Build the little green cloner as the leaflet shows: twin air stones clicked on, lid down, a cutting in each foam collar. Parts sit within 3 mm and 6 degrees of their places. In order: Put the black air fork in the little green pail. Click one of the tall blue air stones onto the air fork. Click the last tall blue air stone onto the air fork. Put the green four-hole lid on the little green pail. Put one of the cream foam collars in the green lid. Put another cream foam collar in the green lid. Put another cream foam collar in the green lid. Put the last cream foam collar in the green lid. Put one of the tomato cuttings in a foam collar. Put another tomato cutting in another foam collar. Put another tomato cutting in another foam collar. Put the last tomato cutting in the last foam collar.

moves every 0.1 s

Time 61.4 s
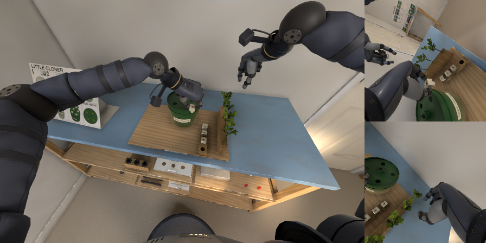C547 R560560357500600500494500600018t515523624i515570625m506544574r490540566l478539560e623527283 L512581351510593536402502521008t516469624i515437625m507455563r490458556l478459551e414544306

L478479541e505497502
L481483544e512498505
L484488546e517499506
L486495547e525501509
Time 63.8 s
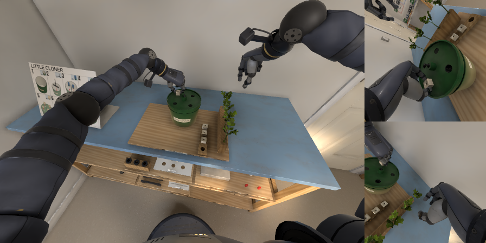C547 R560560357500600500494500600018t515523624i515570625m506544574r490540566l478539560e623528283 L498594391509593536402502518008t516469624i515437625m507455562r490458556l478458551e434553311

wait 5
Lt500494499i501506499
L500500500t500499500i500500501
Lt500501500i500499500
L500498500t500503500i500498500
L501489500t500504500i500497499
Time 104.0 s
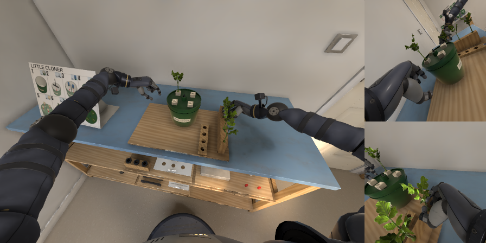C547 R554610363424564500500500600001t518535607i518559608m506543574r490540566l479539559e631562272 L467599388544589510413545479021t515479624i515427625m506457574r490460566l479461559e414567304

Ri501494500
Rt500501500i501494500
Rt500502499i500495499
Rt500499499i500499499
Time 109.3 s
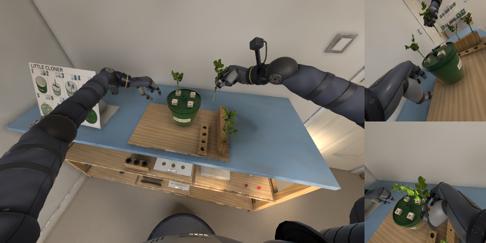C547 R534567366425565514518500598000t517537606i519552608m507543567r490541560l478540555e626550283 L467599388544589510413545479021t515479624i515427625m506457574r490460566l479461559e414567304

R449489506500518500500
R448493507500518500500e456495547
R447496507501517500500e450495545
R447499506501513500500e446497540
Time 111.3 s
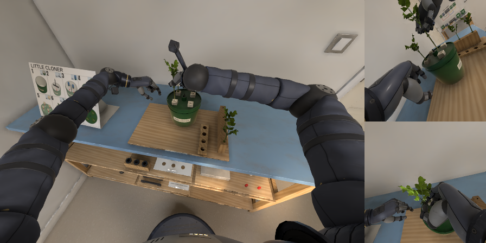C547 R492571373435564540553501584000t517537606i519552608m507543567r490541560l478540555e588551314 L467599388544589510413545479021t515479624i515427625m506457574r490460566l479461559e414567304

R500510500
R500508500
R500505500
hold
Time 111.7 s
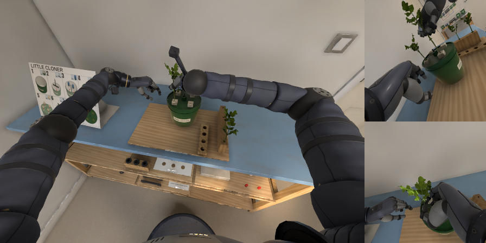C547 R492574373435564540553501585000t517537606i519552608m507543567r490541560l478540555e588553314 L467599388544589510413545479021t515479624i515427625m506457574r490460566l479461559e414567304

hold
hold
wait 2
R500505500
R500511500
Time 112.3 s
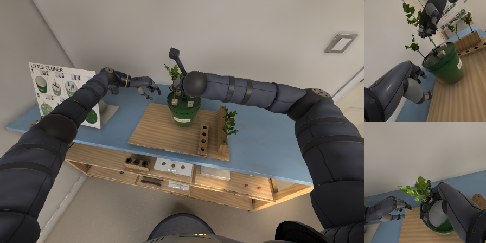C547 R492576373435564540553501585000t517537606i519552608m507543567r490541560l478540555e588554314 L467599388544589510413545479021t515479624i515427625m506457574r490460566l479461559e414567304

R501518500e501507499
R501523500e500508499
R501525499
R501524500500500499500
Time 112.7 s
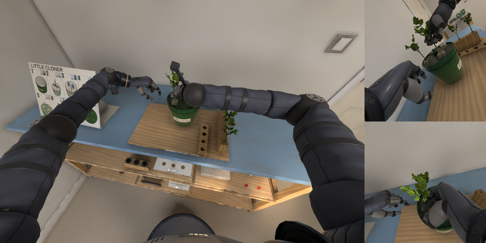C547 R493585373435564540553501585000t517537606i519552608m507543567r490541560l478540555e588558314 L467599388544589510413545479021t515479624i515427625m506457574r490460566l479461559e414566304

R501518500
R500511500
R500506499
hold
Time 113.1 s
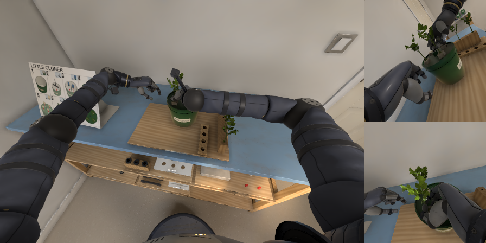C547 R493589373435565540553501585000t517537606i519552608m507543567r490541560l478540555e588561313 L467599388544589510413545479021t515479624i515427625m506457574r490460566l479461559e414567304

hold
hold
hold
R500500500t500501499i500499499
Rt499500500i500500501
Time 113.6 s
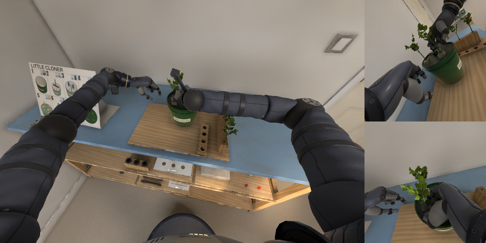C547 R493589373435565540553501585000t518537606i519552608m507543567r490541560l478540555e588561313 L467599388544589510413545479021t515479624i515427625m506457574r490460566l479461559e414567304

Rt500498500i500502500
R501500500t500497500i500503500
R506500496t500496501i499504500
R514500492t500495500i499508500m500500502r500500501l500500501
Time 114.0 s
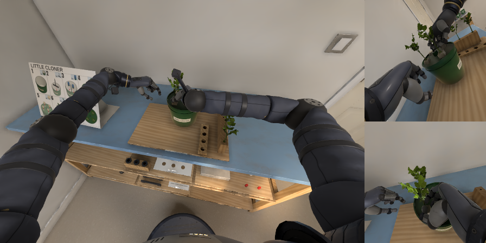C547 R495590372435565540553501584002t517533607i519556608m507543567r490541560l478540555e589561313 L467599388544589510413545479021t515479624i515427625m506457574r490460566l479461559e414566304

R524499487500499500500t500498500i499507500r500500502l500500502e525497489
R532499482500496500500m499501504e536494482
R540499480500490500500m499500505r500500502l500500502e549493471
R546497482500485500500m500499503r500500502e558490460
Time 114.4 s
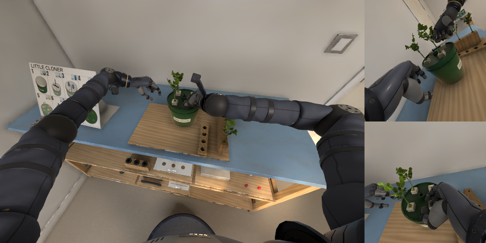C547 R509590364432565534545501589006t517531606i518562608m506543573r490541563l478540557e605559304 L467599388544589510413545479021t515479624i515427625m506457574r490460566l479461559e414566304

R548489489500483500500m500500502r500500502l500500502e556482455
R547479498500483500500r500500502
R543472507500484500500r500500502l501500501
R539469513500484500500m500500501l501499501
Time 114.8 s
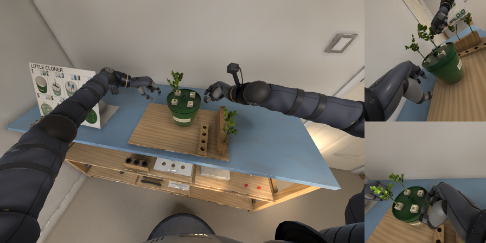C547 R528580363426565516522501598006t517531606i518563608m506543574r490541565l478540559e624551287 L467599388544589510413545479021t515479624i515427625m506457574r490460566l479461559e414567304

R536467516500486501500
R535466518500487501500e508493488
R536471515500486500500
R538480512500484500500
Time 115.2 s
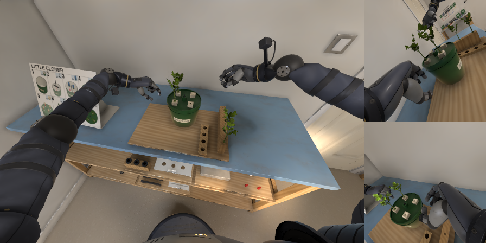C547 R545568370424565501502501600006t517531606i518563608m506543574r490540566l479539559e628547280 L467599388544589510413545479021t515479624i515427625m506457574r490460566l479461559e414567304

R538494504501486500500
R537512494501490500500
R533528486500495500500
R526538481500498500500
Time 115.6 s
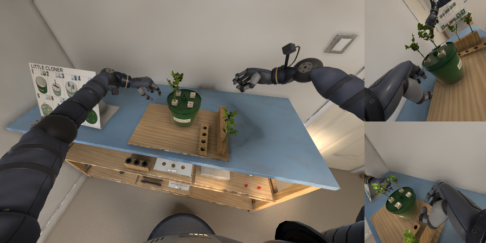C547 R560575366424564492489500599006t517531606i518563608m506543574r490540566l479539559e631551274 L467599388544589510413545479021t515479624i515427625m506457574r490460566l479461559e414567304

R519543478
R515545477
R513546477
R511546477
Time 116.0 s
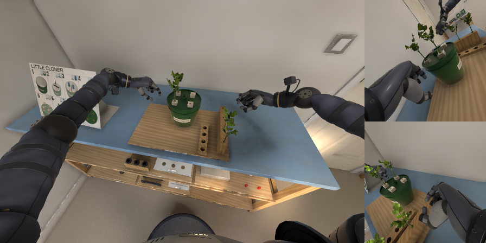C547 R566594356424565492489500599006t517531606i518563608m506543574r490540566l479539559e635554264 L467599388544589510413545479021t515479624i515427625m506457574r490460566l479461559e414567304

R505545476
R497543475
R484531479
R470513486
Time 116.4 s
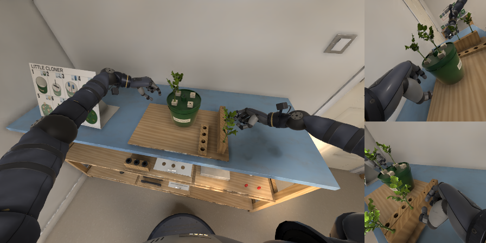C547 R562610347424564492489500599006t517531606i518563608m506543574r490540566l479539559e637556259 L467599388544589510413545479021t515479624i515427625m506457574r490460566l479461559e414567304

R466502491
R472499495e497499511
R481500497
R487499499
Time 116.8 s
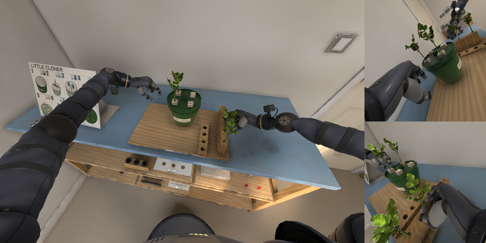C547 R552609345424565492489500599006t517531606i518563608m506543574r490540566l479539559e636556262 L467599388544589510413545479021t515479624i515427625m506457574r490460566l479461559e414567304

R493500499
R497500499
hold
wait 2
Rt500505500i500495500
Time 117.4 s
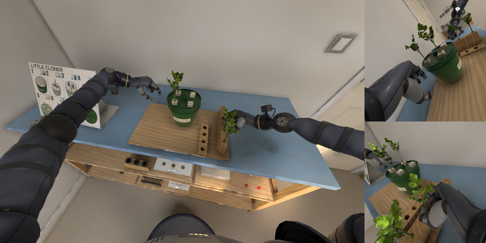C547 R550609345424565492489500599006t517531606i518563608m506543574r490540566l479539559e635556263 L467599388544589510413545479021t515479624i515427625m506457574r490460566l479461559e414567304

hold
R500501500i501495500
Ri501495500
R500500500t500501500i501495500
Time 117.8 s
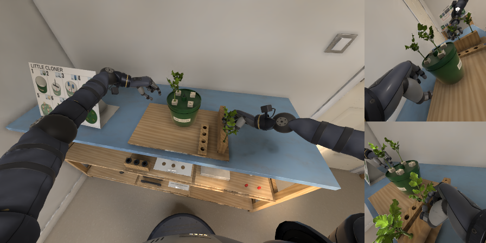C547 R550610345424565492489500599000t517536606i519557608m506543574r490540566l479539559e635556263 L467599388544589510413545479021t515479624i515427625m506457574r490460566l479461559e414567304

Rt500501500i500495499
Rt500502500i500496499
Rt500500499i500498499
Rt501501498i501498498m500500497r500500498l500500498
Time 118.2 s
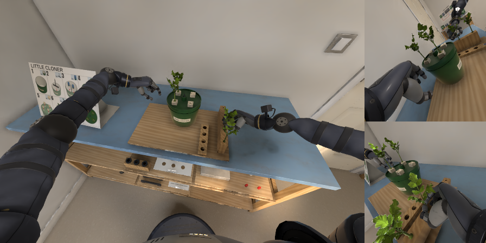C547 R550610345424565492489500599000t517537607i519553608m506543574r490540566l479539559e635556263 L467599388544589510413545479021t515479624i515427625m506457574r490460566l479461559e414567304

Rr500500497
Rt500503499i500497499m500500497r500500497l501500497
Rm500500497r500500497
Rm500500497l500501498
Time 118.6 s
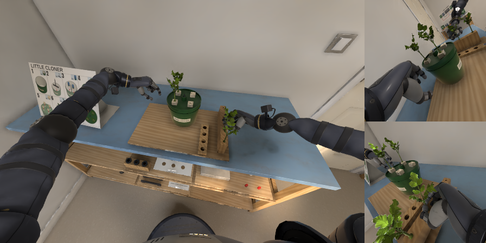C547 R550610345424565492489500599000t517537606i519552608m506543570r490540562l479539556e635556263 L467599388544589510413545479021t515479624i515427625m506457574r490460566l479461559e414567304

R500498500r500501498l500501498
R500490500
R500480500
R500469500
